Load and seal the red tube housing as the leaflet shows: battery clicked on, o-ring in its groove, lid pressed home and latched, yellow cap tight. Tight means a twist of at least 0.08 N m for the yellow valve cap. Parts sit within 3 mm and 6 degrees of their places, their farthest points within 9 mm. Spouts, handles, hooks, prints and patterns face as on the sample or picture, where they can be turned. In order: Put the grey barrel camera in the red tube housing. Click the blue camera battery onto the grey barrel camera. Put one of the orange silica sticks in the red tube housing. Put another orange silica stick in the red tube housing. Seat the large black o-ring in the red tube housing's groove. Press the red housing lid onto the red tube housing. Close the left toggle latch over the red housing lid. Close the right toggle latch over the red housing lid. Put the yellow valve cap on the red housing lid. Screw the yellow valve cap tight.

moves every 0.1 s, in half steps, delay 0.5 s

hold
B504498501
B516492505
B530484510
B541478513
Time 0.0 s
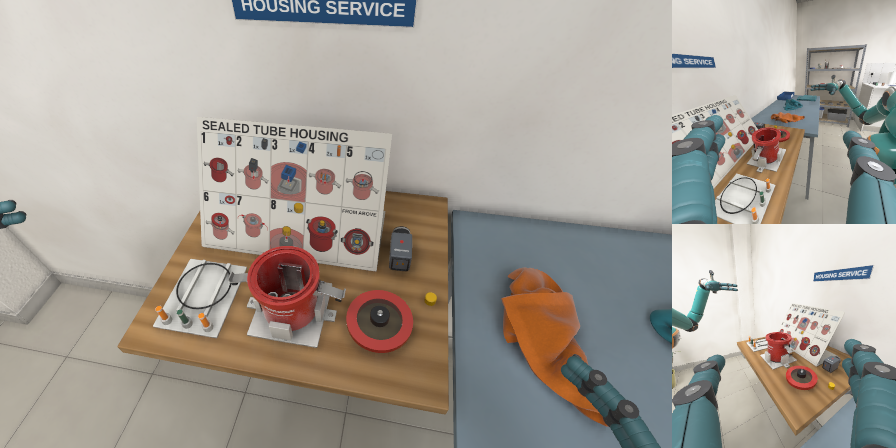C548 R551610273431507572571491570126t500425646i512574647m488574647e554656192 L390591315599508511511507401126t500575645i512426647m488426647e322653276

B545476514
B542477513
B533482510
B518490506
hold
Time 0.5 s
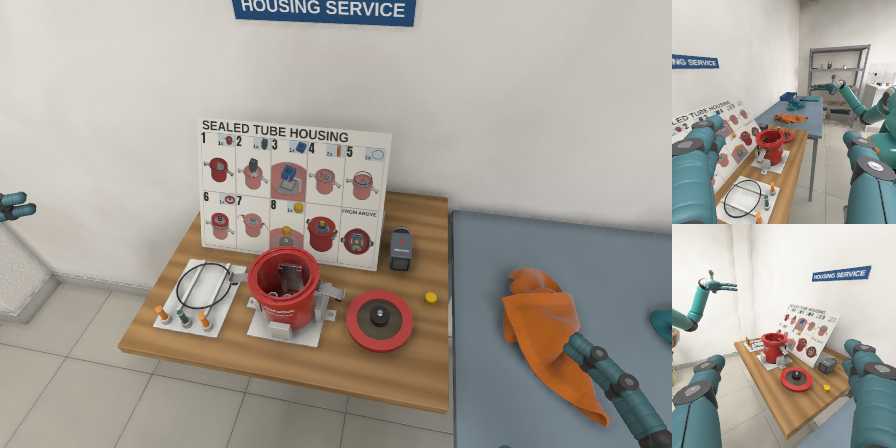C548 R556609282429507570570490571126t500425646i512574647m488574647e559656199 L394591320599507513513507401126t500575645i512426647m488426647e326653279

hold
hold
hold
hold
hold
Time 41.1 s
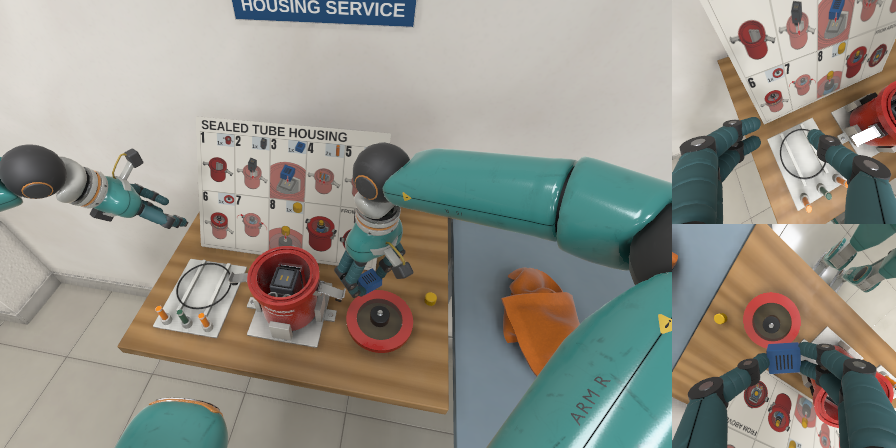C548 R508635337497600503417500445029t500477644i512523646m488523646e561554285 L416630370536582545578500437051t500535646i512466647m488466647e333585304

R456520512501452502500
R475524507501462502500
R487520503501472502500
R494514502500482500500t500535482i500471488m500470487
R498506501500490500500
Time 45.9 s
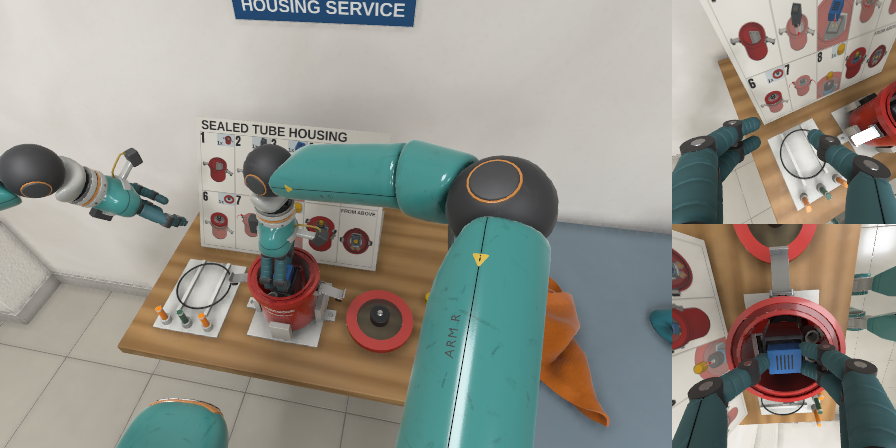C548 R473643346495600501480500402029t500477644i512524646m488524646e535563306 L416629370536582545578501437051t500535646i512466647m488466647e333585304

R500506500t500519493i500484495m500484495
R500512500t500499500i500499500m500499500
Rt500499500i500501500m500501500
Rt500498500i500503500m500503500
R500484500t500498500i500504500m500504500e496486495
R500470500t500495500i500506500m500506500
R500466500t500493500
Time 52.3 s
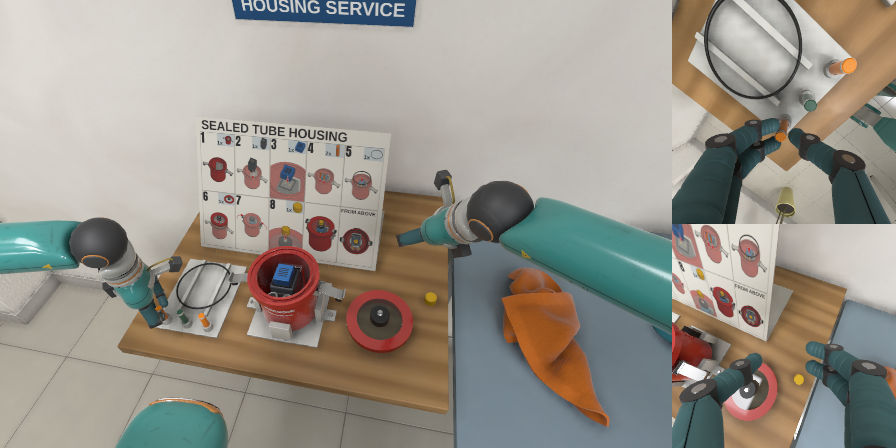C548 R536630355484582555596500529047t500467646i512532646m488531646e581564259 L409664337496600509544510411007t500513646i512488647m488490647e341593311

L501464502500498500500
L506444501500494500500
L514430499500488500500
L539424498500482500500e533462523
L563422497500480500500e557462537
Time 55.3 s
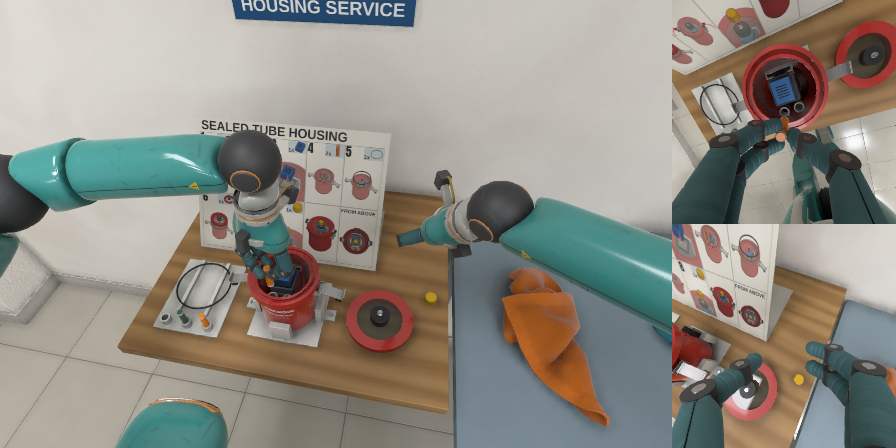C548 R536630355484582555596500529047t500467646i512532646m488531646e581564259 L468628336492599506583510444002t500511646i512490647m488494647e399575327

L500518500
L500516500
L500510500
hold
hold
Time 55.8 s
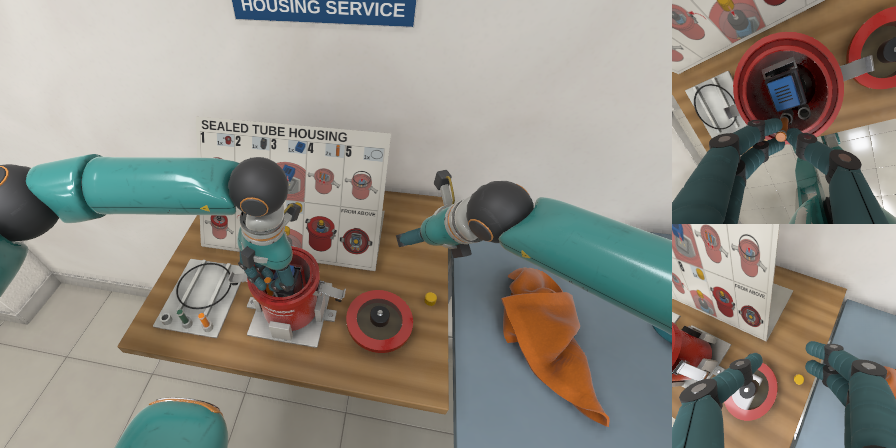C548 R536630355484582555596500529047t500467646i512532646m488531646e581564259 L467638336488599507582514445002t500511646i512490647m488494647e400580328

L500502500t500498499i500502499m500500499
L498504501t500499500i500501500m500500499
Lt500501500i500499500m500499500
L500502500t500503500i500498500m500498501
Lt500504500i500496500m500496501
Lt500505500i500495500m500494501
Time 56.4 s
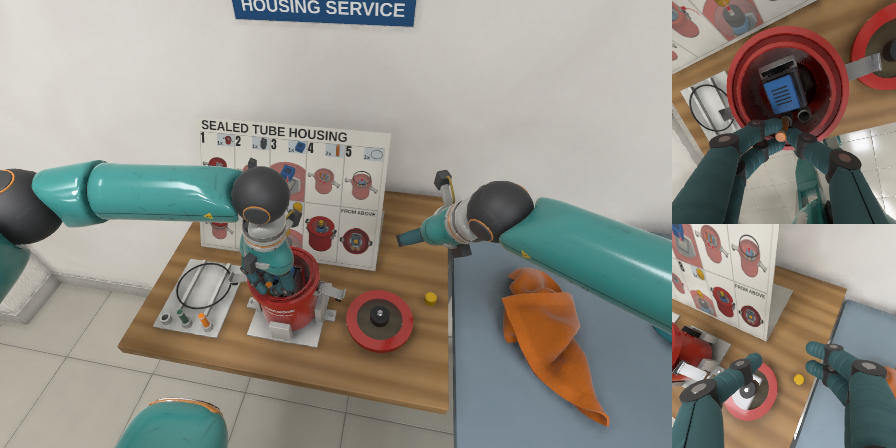C548 R536630355484582555596500529047t500467646i512532646m488531646e581564259 L467641336488599507582514445002t500511646i512490647m488494647e400582328

Lt500508500i500492500m500486501
Lt500509500m500485500
Lt500510501m500486500
Lt500509501i500500499m500495500
Lt500508501m500501500
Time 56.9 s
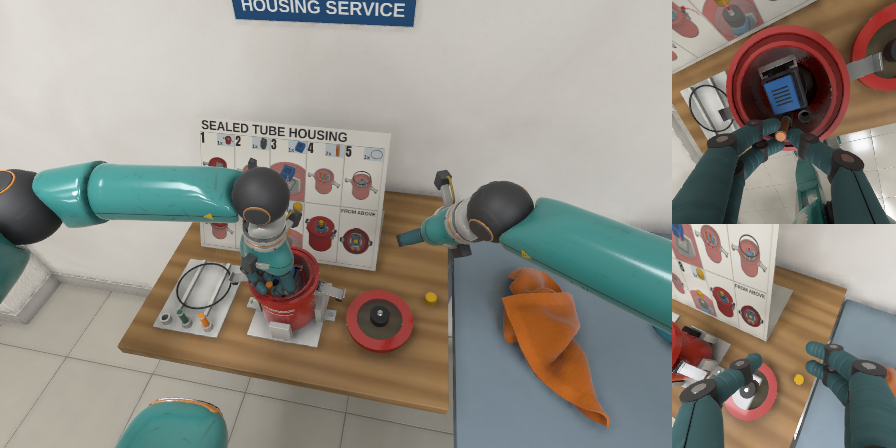C548 R536630355484582555596500529047t500467646i512532646m488531646e581564259 L467641337488599507582514445006t500513646i512487647m488493646e400582328

Lt500508501i500501500m500504500
Lt500507502
Lt500507502
hold
Lt500506503
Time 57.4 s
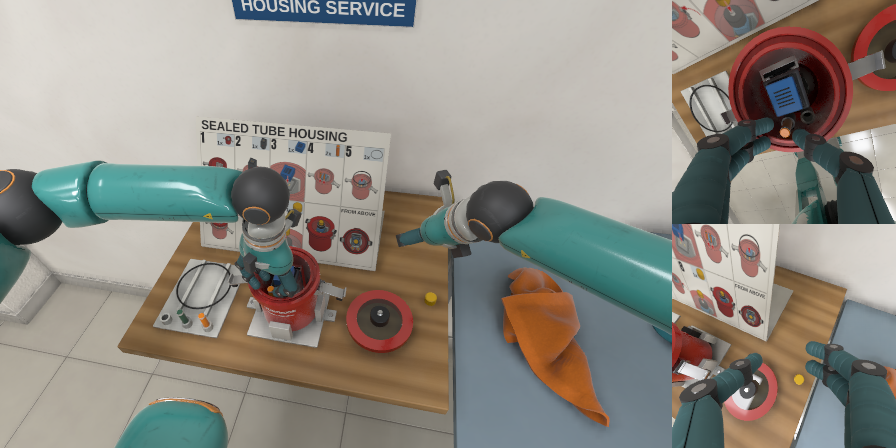C548 R536630355484582555596500529047t500467646i512532646m488531646e581564259 L467641337488599507582514445022t500519644i512482646m488479646e399582328

hold
hold
hold
Lt500507502
hold
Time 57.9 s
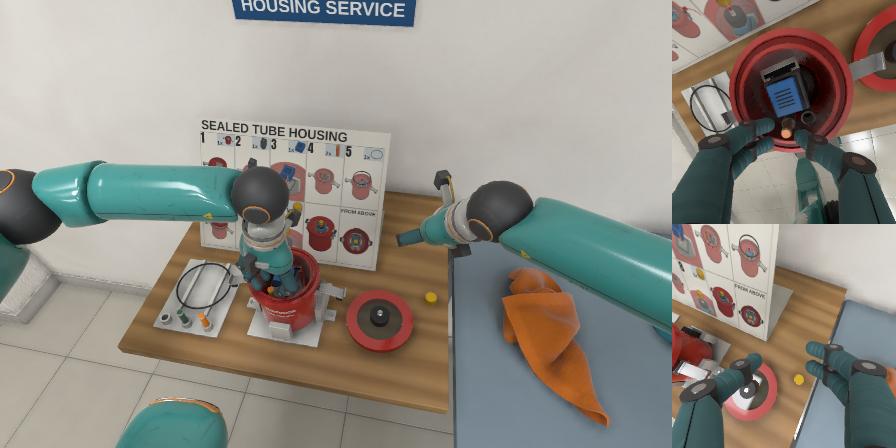C548 R536630355484582555596500529047t500467646i512532646m488531646e581564259 L467641337488599507582514445021t500520644i512482647m488482646e399582328

hold
hold
hold
L499484496500502500500t500510502i500498500m500498500
L494466495502506496500t500516502i500493500m500492500
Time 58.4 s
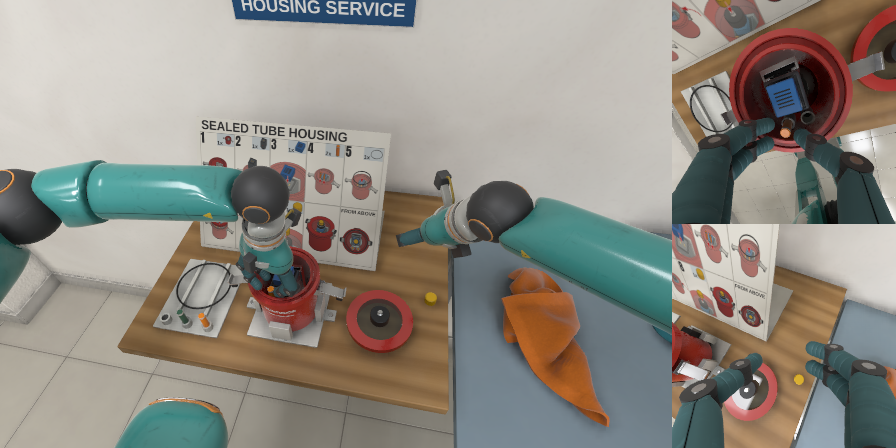C548 R536630355484582555596500529047t500467646i512532646m488531646e581564259 L467641337488599507582514445021t500520645i512482647m488482646e399582328

L478462494508520491500t500516501
L458470495516536488500t500502499m500494500
L445486494519544482500t500495498i500497500
L441504495521548481500t500492499
L438526495519550482500t500495499
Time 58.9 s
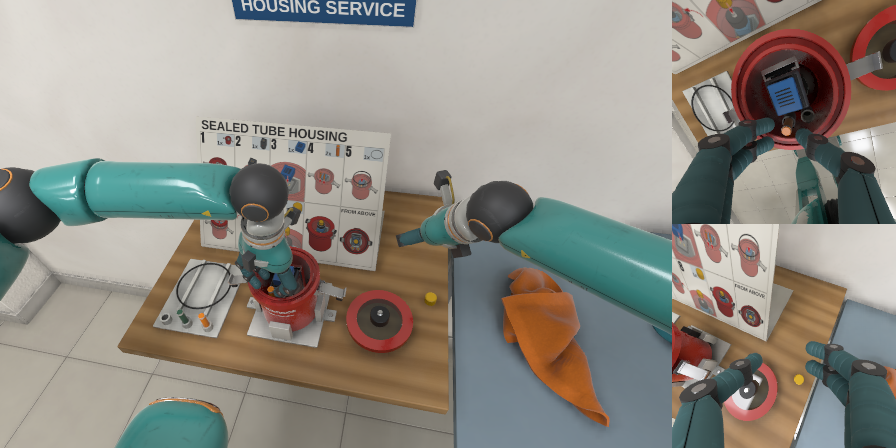C548 R536630355484582555596500529047t500467646i512532646m488531646e581564259 L466639336489599508582514444027t500525647i512481647m488481646e399581328

L435542495516550488500
L436554496506550501500
L439558497497550515500
L445556497488546524500
L450552498488542527500
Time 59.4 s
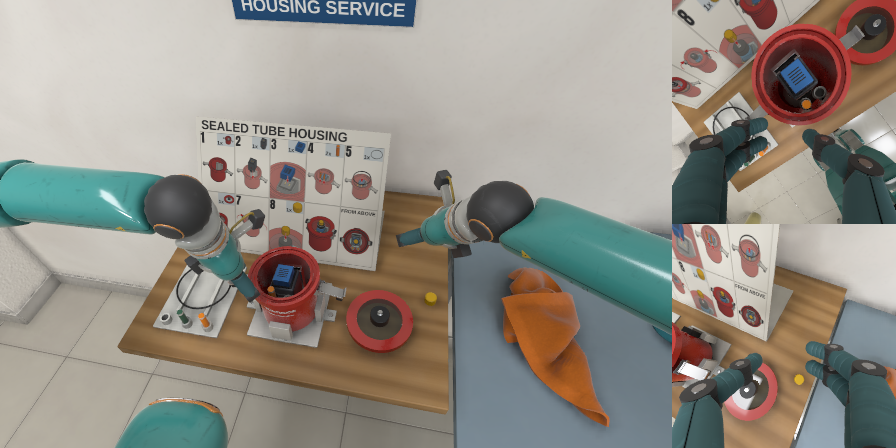C548 R536630355484582555596500529047t500467646i512532646m488531646e581564259 L454635335509597524559514421037t500528646i512474647m488474646e378579327

R500500500 L458544497488536524500
L465536497490530520500
L474526500494520515500
L483518501497514510500
L492508499
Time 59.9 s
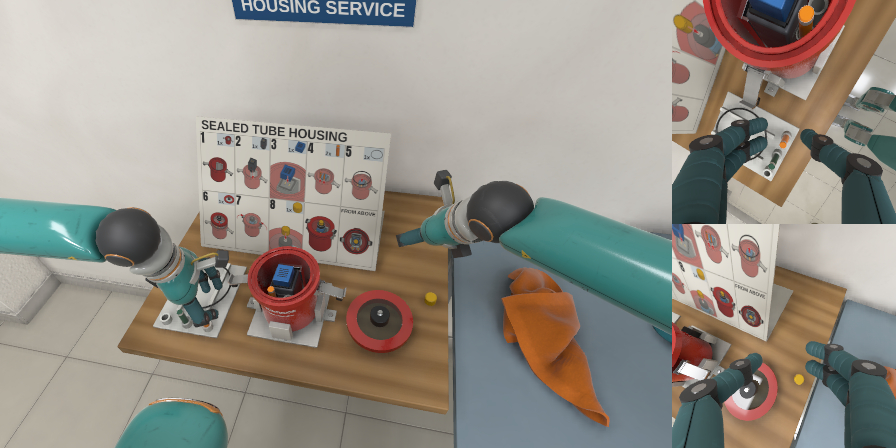C548 R536630355484582555596500529047t500467646i512532646m488531646e581564259 L437651334510598516513515402036t500527645i512474647m488474646e357587321

L497502500498502501500
hold
hold
hold
hold
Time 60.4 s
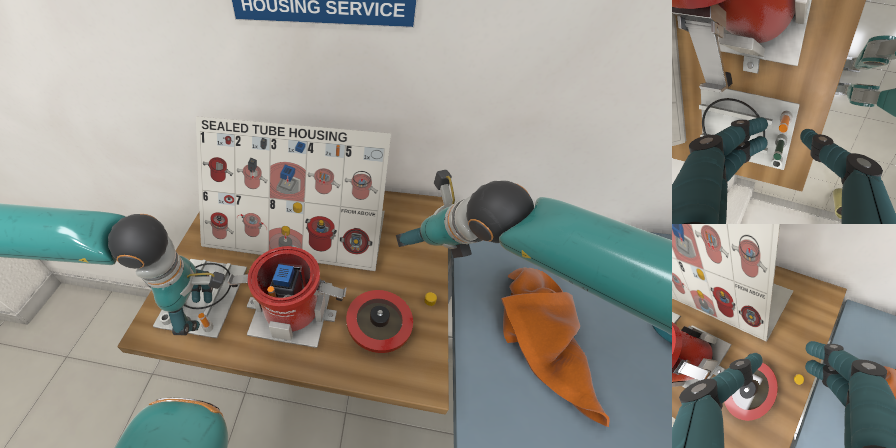C548 R536630355484582555596500529047t500467646i512532646m488531646e581564259 L431657333501599510494511401036t500527645i512474647m488474646e357588321

hold
L500516500501500502500t500495500i500505500m500505500
L498532501
L497534500i500505500
L498524501t500495500i500506500m500505500e500506500
L498514501t500495500i500505500m500504500
Li500506500m500504500
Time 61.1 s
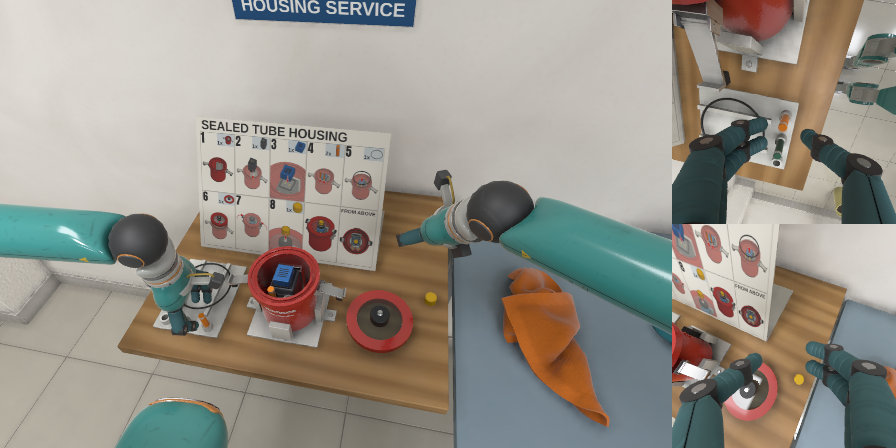C548 R536630355484582555596500529047t500467646i512532646m488531646e581564259 L430657333501600510494510401036t500527645i512474647m488474646e357588321

Lt500495500i500506500m500505500
Lt500495500i500506500
Li500506500m500505500
Lt500495500i500506500m500505500
Lt500495500i500506500m500505500
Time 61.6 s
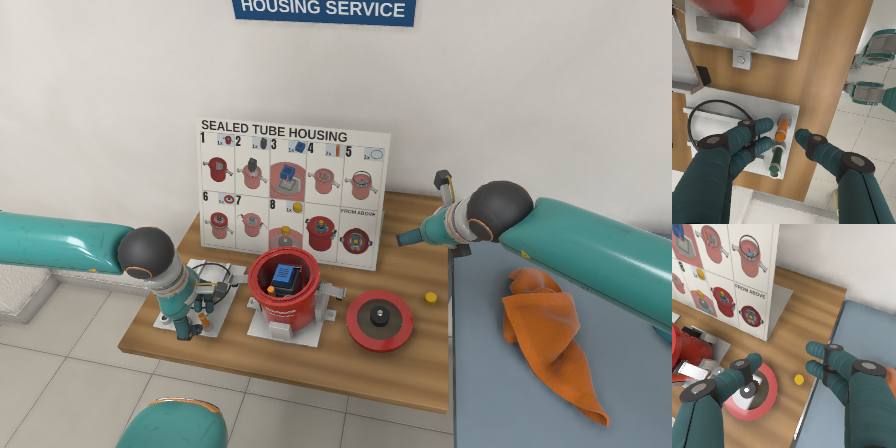C548 R536630355484582555596500529047t500467646i512532646m488531646e581564259 L430664333500599510494510401022t500520645i512481647m488481646e357591321

Li500506500m500505500
Li500503499m500505500
Lt500501500i500501499m500505500
L500498500m500505500
L500482500t500497499i500504499m500501499
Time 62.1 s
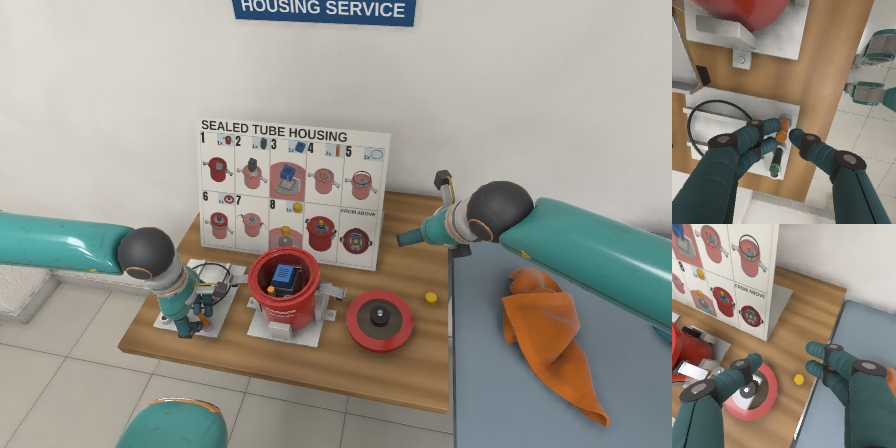C548 R536630355484582555596500529047t500467646i512532646m488531646e581564259 L430664333500599510494510401009t500513645i512489647m488487646e357591321

L503464500
L512448499m500499499
L522434498
L537418499m500501500
L547408502
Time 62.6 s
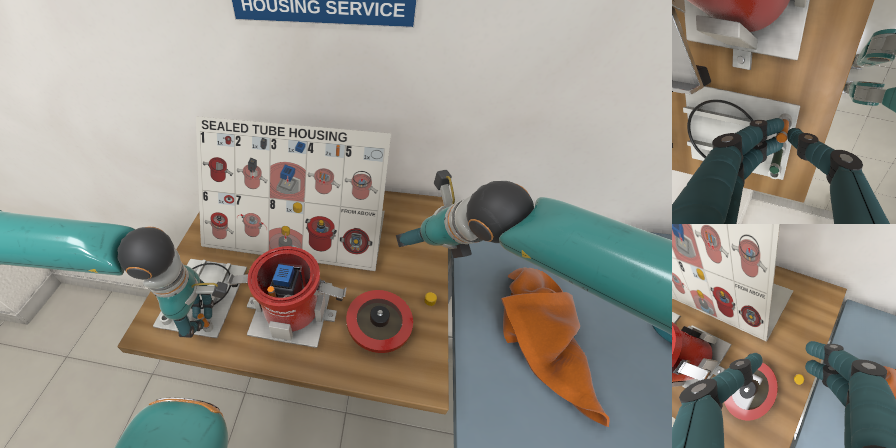C548 R536630355484582555596500529047t500467646i512532646m488531646e581564259 L430664333500599510494510401003t500512646i512492647m488492647e357591321

L558408500
L567412501
L577422501
L587436501
L592456502e592470507
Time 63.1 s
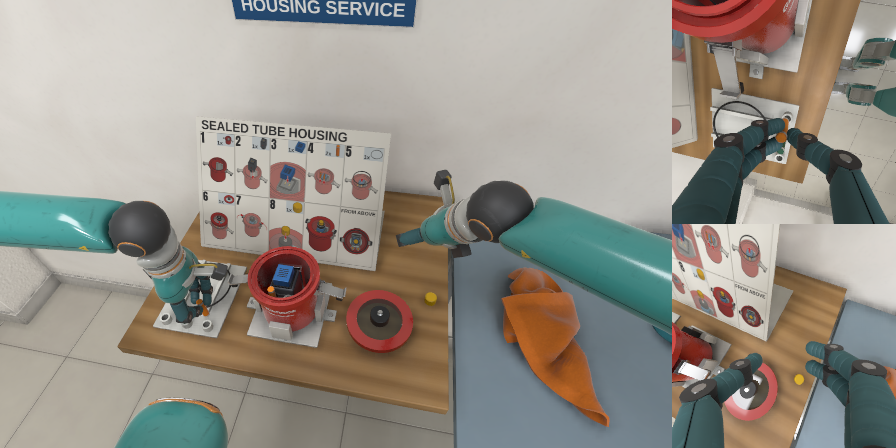C548 R536630355484582555596500529047t500467646i512532646m488531646e581564259 L435648333500599510494510401002t500511646i512493647m488491646e361583322

L590478501
L574508501
L555528503
L535532503
L521526501
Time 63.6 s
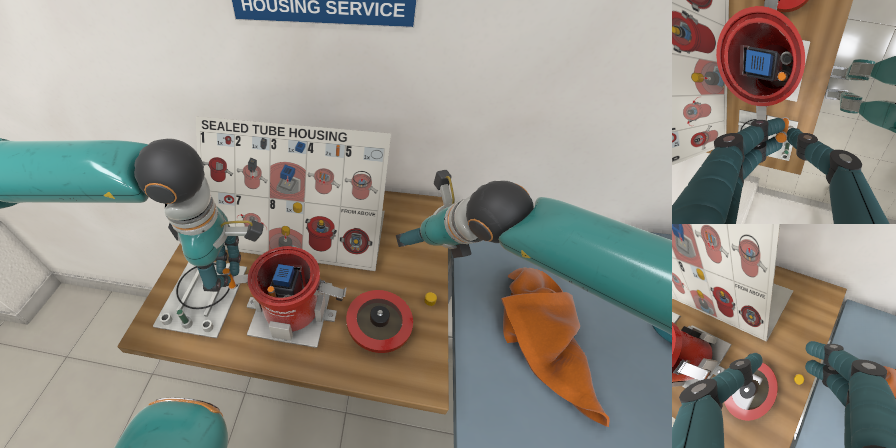C548 R536630355484582555596500529047t500467646i512532646m488531646e581564259 L454626334500599510494510401002t500511646i512493647m488491647e380572326

L510514500
hold
hold
hold
hold
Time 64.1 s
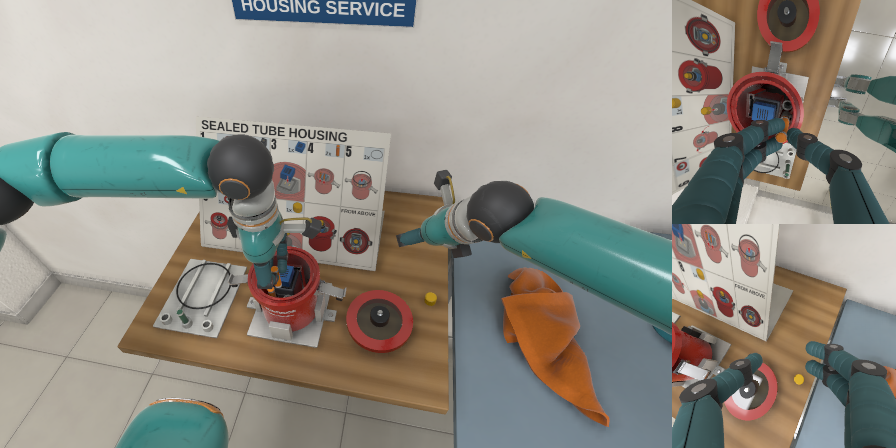C548 R536630355484582555596500529047t500467646i512532646m488531646e581564259 L471628335500599510494510401002t500511646i512493647m488491647e397572327

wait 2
L503512500500496500500
L504526502497494500500
L504536502
L501536502500498500500
L500528500
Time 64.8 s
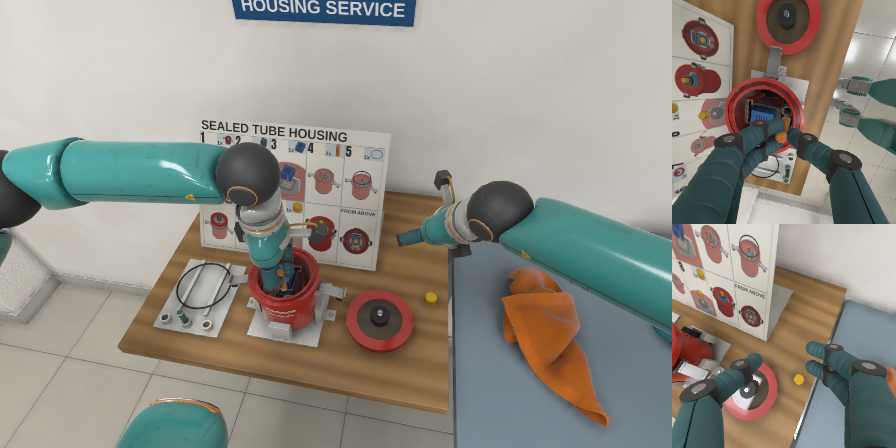C548 R536630355484582555596500529047t500467646i512532646m488531646e581564259 L473630335500599510494510401002t500511646i512493647m488491647e399573327

L502520499
L502516499
L500514500
L498508501
hold
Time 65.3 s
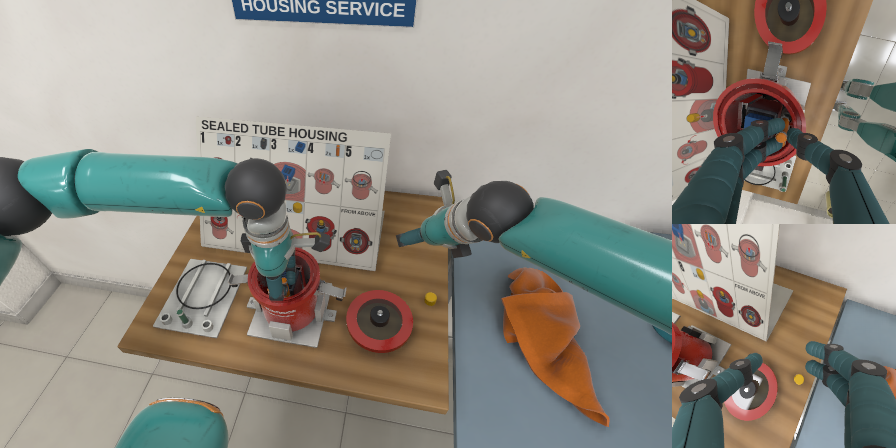C548 R536630355484582555596500529047t500467646i512532646m488531646e581564259 L473638335500600510497510401002t500511646i512493647m488491647e399578328

L500500500
hold
hold
L500502500t500498499i500502499m500500499
L500504500t500502499i500497499m500496499
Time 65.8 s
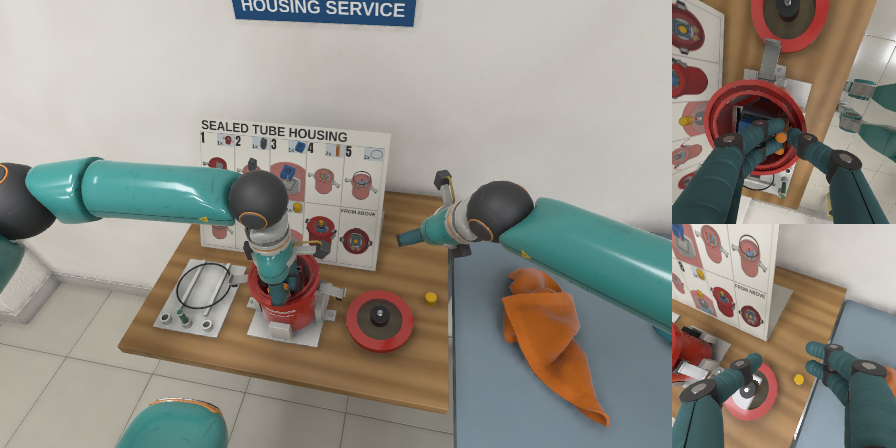C548 R536630355484582555596500529047t500467646i512532646m488531646e581564259 L473640335500600510497510401002t500511646i512493647m488491647e399579328

Lt500506500i500491499m500492500
Lt500508500i500490499m500491500
Lt500509501i500490500m500492501
Li500492500m500494500
L500500500i500497500m500498500
Lt500504501
Lt500504501i500502500m500501500
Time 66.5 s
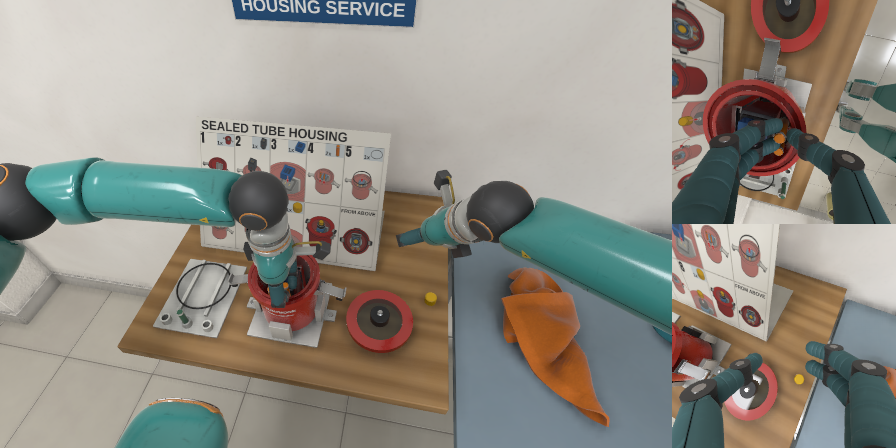C548 R536630355484582555596500529047t500467646i512532646m488531646e581564259 L473641335500600510497510401008t500512645i512489646m488487646e399579328

hold
Lt500505501m500501500
hold
Lt500505502
Lt500506502
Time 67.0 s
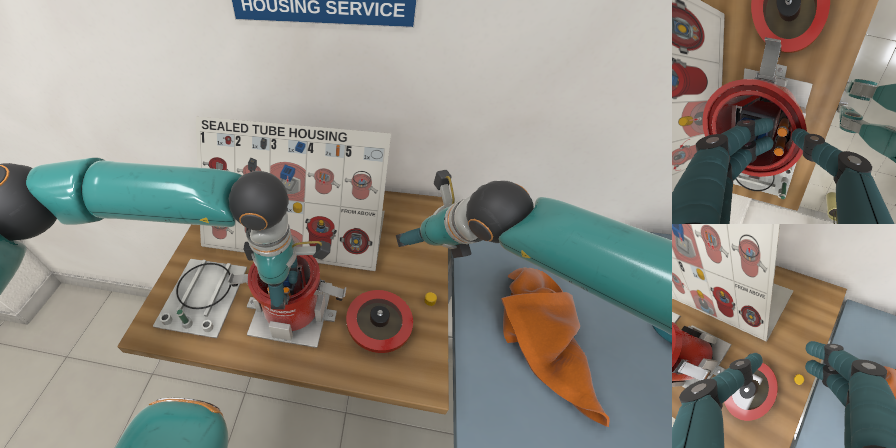C548 R536630355484582555596500529047t500467646i512532646m488531646e581564259 L473641335500600510497510401020t500517645i512480646m488481647e399579328

L500498497
L500488497
L500478497t500506502
L500476500t500501500
L500482500t500497499
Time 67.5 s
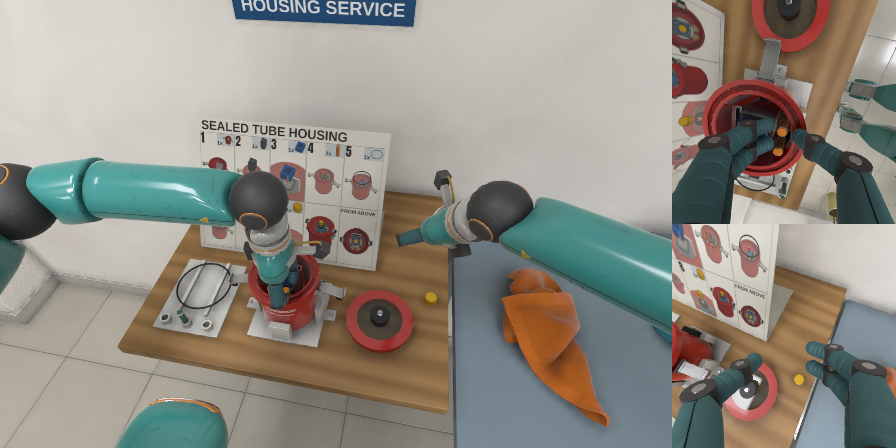C548 R536630355484582555596500529047t500467646i512532646m488531646e581564259 L473641335500600510497510401019t500517645i512482646m488482646e399579328

L500490500
hold
hold
Lt500499500
Lt500503501i500496501m500497501
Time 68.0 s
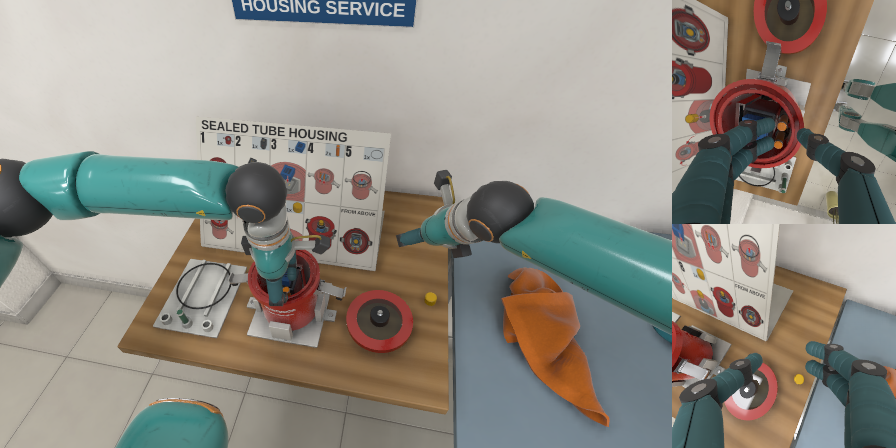C548 R536630355484582555596500529047t500467646i512532646m488531646e581564259 L473637335500600510497510401023t500522646i512482646m488482646e399577328

Lt500517505i500482505m500482505
Lt500538505i500463505m500463505
Lt500547501i500457501m500457501
Lt500541496i500459496m500459496
Lt500524494m500474494
Li500486496m500486496
hold
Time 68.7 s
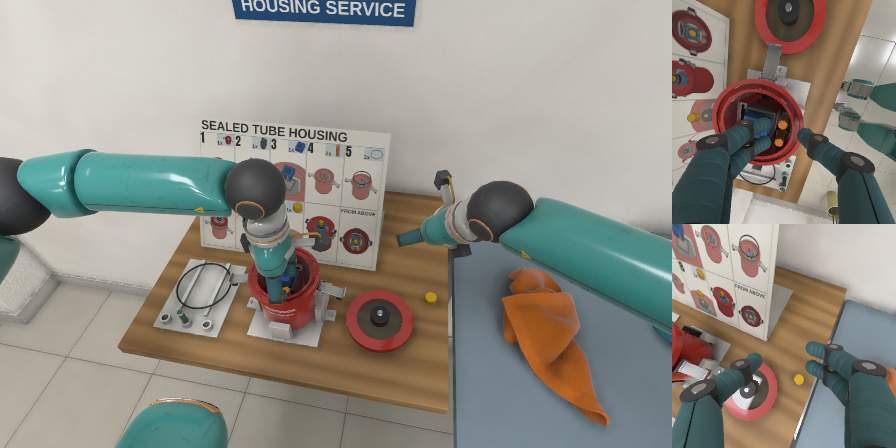C548 R536630355484582555596500529047t500467646i512532646m488531646e581564259 L473636335500600510497510401038t500528648i512473649m488473650e399577328

Lt500500499i500499499m500499499
L490496503505504496500t500492500i500508500m500509500
L474488505511510491500t500488500i500512500m500512500
L449480509519516485500t500488500i500511500m500511500
L427476514527522482500t500491499i500510499m500510499
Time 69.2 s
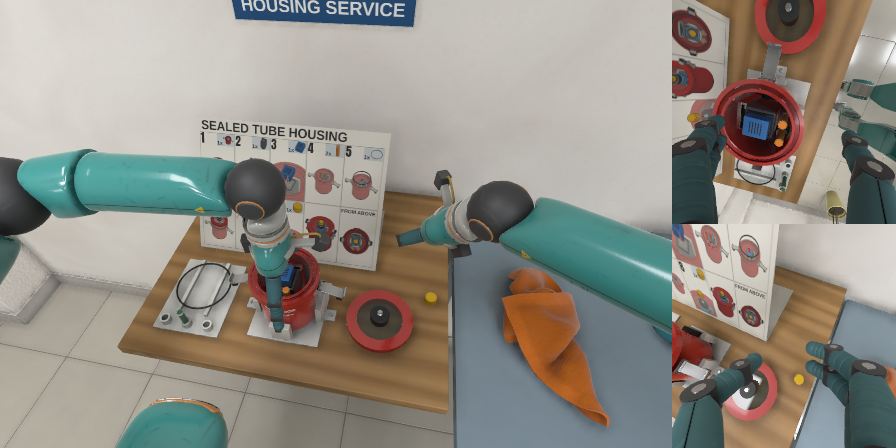C548 R536630355484582555596500529047t500467646i512532646m488531646e581564259 L473636335500600510497510401126t500574646i512427647m488427647e399577328

L411486516534526479500t500494500i500510500m500511500
L402504518536530477500t500495500i500511500m500511500
L399524517529532482500t500495500i500512500m500512500
L402538518517530492500t500493499i500511498m500511497
L409548520499528506500t500493500i500511494m500511493e405512450
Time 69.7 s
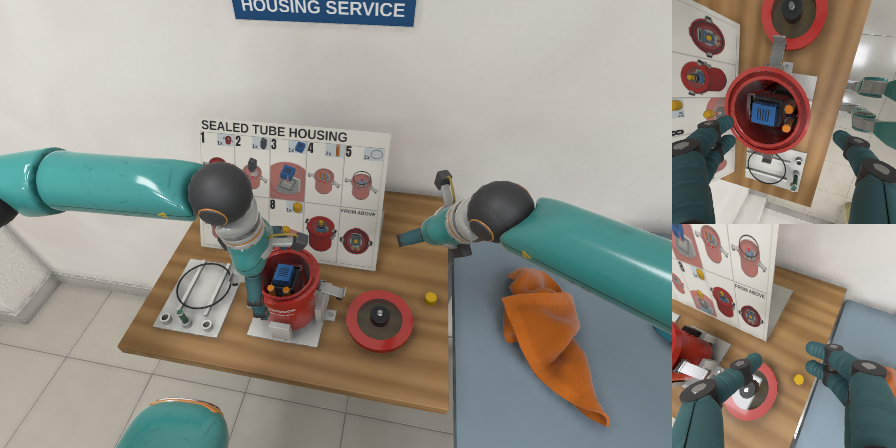C548 R536630355483582555596500529047t500467646i512532646m488531646e581564259 L464632337511597523487524404105t500561646i512440647m488440647e383575327

L416554522483528523500t500492500i500512488m500512487
L423562522475526532500t500492498i500513485m500512486
L431570518473524534500t500491495i500511489m500511490
L438576515473522531500t500491491i500510494m500511495
L450578514478518524500t500490489i500508499m500505499
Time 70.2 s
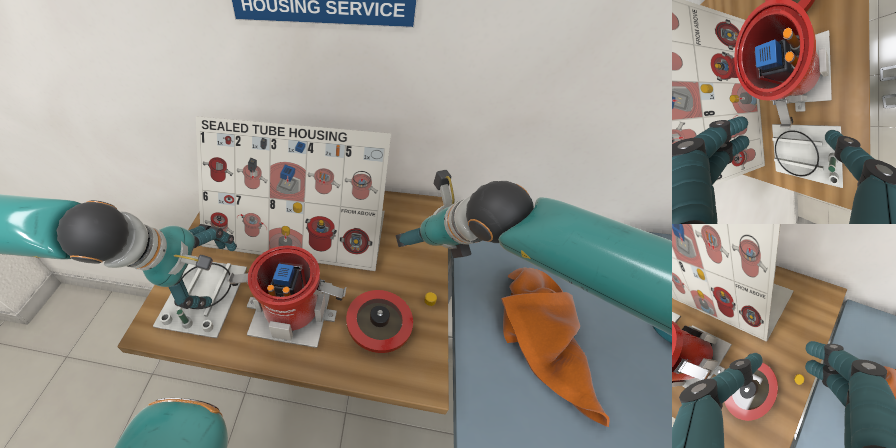C548 R536630355484582555596500529047t500467646i512532646m488531646e581564259 L438639342530589535466544417078t500552645i512457645m488457644e347580315

L460570511485514519500t500488489i500505500m500505500
L468560507488510517500t500490492i500503500m500503500
L478544507491508512500t500492496
L484530505493504508500t500494499
L490516503496502505500t500506503i500501499
